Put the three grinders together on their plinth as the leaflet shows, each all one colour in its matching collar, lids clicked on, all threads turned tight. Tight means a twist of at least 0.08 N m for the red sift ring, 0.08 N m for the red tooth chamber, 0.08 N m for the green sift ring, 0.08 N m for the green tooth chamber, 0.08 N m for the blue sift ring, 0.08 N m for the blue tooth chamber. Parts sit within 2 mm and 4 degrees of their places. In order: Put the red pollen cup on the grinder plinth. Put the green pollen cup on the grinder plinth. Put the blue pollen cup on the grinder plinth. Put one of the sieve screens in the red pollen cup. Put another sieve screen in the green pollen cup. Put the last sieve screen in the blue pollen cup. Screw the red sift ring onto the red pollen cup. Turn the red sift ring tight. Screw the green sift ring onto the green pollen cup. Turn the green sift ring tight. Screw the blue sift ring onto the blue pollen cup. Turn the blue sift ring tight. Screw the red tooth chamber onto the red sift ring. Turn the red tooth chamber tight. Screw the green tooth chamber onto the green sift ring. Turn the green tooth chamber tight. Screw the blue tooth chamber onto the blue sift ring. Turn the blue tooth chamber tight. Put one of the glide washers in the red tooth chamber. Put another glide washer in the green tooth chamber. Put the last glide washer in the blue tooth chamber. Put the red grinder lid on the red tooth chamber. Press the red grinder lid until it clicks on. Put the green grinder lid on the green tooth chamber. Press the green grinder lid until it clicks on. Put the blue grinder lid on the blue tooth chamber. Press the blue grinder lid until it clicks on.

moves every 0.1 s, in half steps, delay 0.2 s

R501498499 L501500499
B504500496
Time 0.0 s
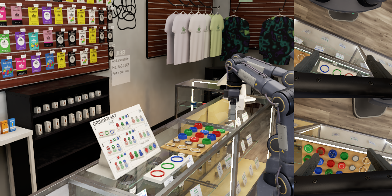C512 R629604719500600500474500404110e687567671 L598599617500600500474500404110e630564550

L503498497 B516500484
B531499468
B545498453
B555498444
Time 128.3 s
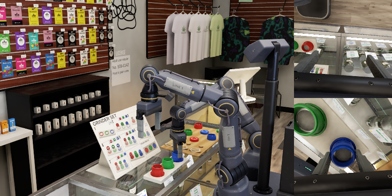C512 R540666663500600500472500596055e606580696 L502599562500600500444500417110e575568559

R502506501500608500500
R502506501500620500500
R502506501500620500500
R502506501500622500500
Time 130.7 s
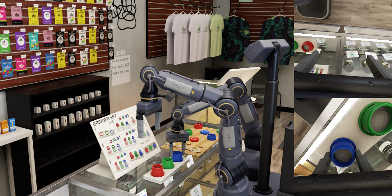C512 R540666663500600500401500487055e610573653 L502599562500600500444500417110e575568559

R503510499499622502500e491522442
R503512499499622502500
R503512499500618500500
R502512501500600500500
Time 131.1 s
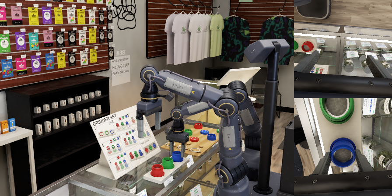C512 R540666663500600500424500565055e609576643 L502599562500600500444500417110e575568559

R502512501500578500500
R502512501500544500500
hold
R504512500500506500500
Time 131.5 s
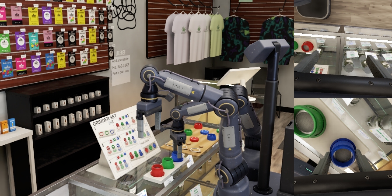C512 R540666663500600500477500597055e607580635 L502599562500600500444500417110e575568559

hold
R504510502501504498513
R504506502
R504500502
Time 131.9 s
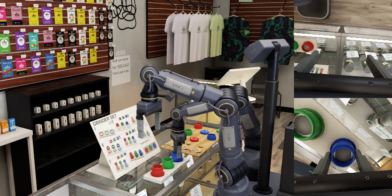C512 R540666663499600500480500598055e608580634 L502599562500600500444500417110e575568559

hold
hold
hold
hold
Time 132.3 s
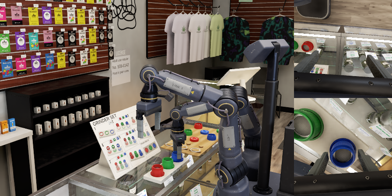C512 R540666663500600500482500598068e607581634 L502599562500600500444500417110e575568559

R503488499
R504476500
R504460502
R504450506499498502500
R509458522499488502500
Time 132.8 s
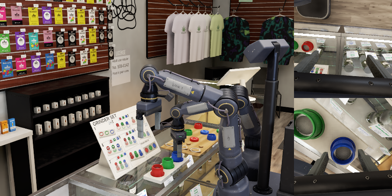C512 R540663663500600500482500598068e608580634 L502599562500600500444500417110e575568559

R521476548500476500500
R533492583500460500500
R542498613500448500500
R548500629500440500500
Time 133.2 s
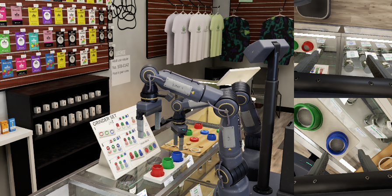C512 R542656669500600500471500596068e611576638 L502599562500600500444500417110e575568559

R550498630500436500500e512478584
R550498630500436500500
R551498632502434501500
R549500631502436501500
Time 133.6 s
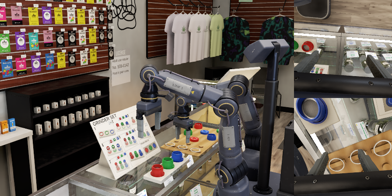C512 R551656695500600499433500574068e614571655 L502599562500600500444500417110e575568559

R551500632502436501500
R549502631500436500500
R550504630501436498500
R549506631502436501500
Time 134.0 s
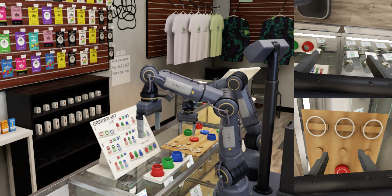C512 R561656722500600500407500538068e617569673 L502599562500600500444500417110e575568559

R551510632502436501500
R551512632502434501500
R548514629500436500500
R550514634500436500500e484544581
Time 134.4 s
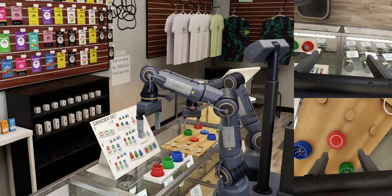C512 R571658750500600500400500493068e618572690 L502599562500600500444500417110e575568559

R550514634502436501500
R549514631502434501500
R549514627502436501500
R546512619500442500500
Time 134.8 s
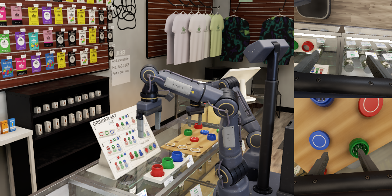C512 R580661777500600500414500449068e615581707 L502599562500600500444500417110e575568559

R541510607502448501500
R529506572502464501500
R518502540502478501500
R506498514
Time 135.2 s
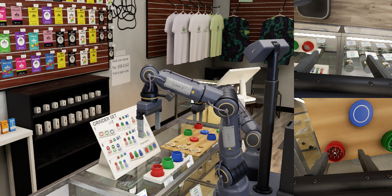C512 R589664800500600499440499420068e616595726 L502599562500600500444500417110e575568559

R501498503
hold
hold
hold
hold
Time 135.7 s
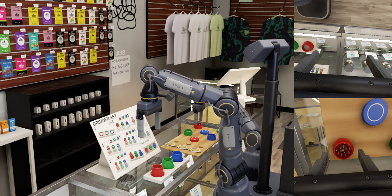C512 R590664804500600500445500417068e617600730 L502599562500600500444500417110e575568559

R499498497
hold
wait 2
R504508497
R504520497
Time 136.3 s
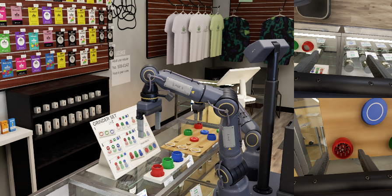C512 R590664804500600500445500417068e617600730 L502599562500600500444500417110e575568559

R504530497
R501534498
R501532498
R501524498
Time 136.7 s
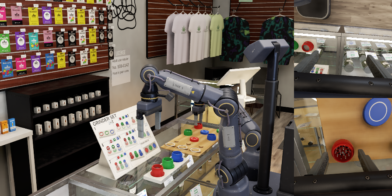C512 R590669803500600500445500417068e617600730 L502599562500600500444500417110e575568559

hold
R503502499
hold
hold
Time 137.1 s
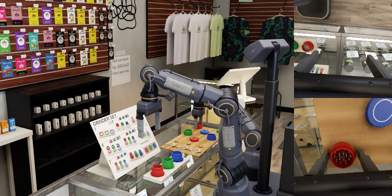C512 R590673803500600500445500417068e616601730 L502599562500600500444500417110e575568559

R501498498500500500460
R501498498500500500460
R501498498500500500460
hold
R501498498500500500460
R501498498500500500490
R502498496500498500490
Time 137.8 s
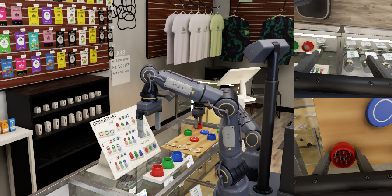C512 R590673803500600500445500417055e616601731 L502599562500600500444500417110e575568559

R499490488502494501490
R491474473502484501500
R476444441500462500500
R461420407500440500500
R453418383501424498500
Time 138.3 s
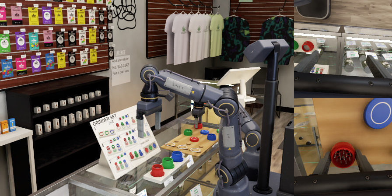C512 R589671801500600500449500414055e616598728 L502599562500600500444500417110e575568559

R448432371501416498500e521426421
R445460368498414499500e521442430
R445482368498414499500
R447496369498414499500
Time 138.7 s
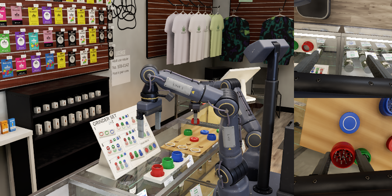C512 R580656780500600501496501400055e620582714 L502599562500600500444500417110e575568559

R446498366500412500500
R446498366500412500500
R445498368500414500500
R445498368498414499500
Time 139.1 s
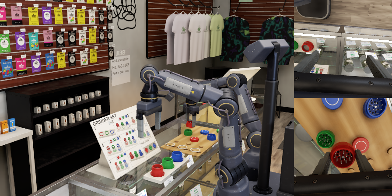C512 R570654756500600500548500412055e626574703 L502599562500600500444500417110e575568559

R446498371498416499500
R446500371497414501500
R445500368499412502500
R445498368499412502500e466502474
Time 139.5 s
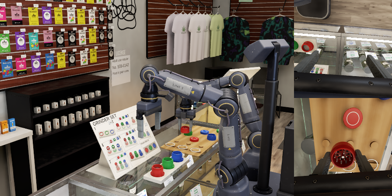C512 R557654726501600501593500464055e626572698 L502599562500600500444500417110e575568559

R447498369500414500500
R447498369500416500500
R446498371500414500500
R449498374497416501500
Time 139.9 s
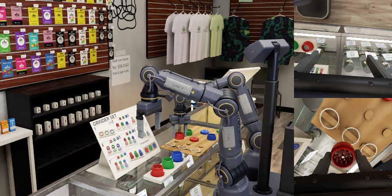C512 R545654699500600500597500525055e620572693 L502599562500600500444500417110e575568559

R448500371497414501500
R447498369499414502500
R447498369500414500500
R446498371500414500500
